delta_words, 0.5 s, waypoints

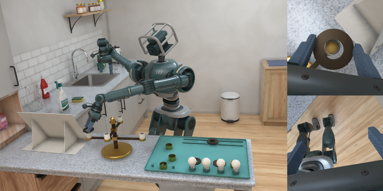R -311 483 2051, 0 100 0, -69 0 72, 110. L -421 753 1703, -50 85 -16, -33 -2 94, 65. Base. Camera 920, -3 32 95, 100 9 0

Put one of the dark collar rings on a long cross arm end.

R right 0 L left 1 down 4 near 2 tipaway 0 close 6 B500500500
